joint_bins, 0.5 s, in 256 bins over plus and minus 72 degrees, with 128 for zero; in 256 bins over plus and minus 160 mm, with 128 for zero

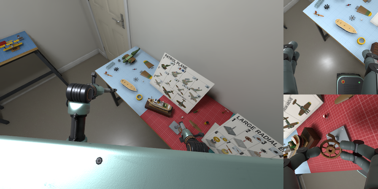R joints -42 -1 119 -3 -42 158, 314 -240 118, 58 -3 -81, -76 -39 -52, 35, tips 0 -28 130, 12 24 130, -12 25 130. L joints -10 5 136 0 -88 90, 458 261 318, 61 6 -79, -2 -100 -9, 126, tips 0 75 145, 12 -74 147, -12 -74 147. Torso joints 937. Base. Camera 115 6 863, 51 4 -86, 8 -100 0

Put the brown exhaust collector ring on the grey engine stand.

128 128 128 128 128 128 41 128 128 128 128 128 128 128 128 128 128 128 128 128 128 128 255 128 128 128 128 128 128 128 128 128 128 197 213 96
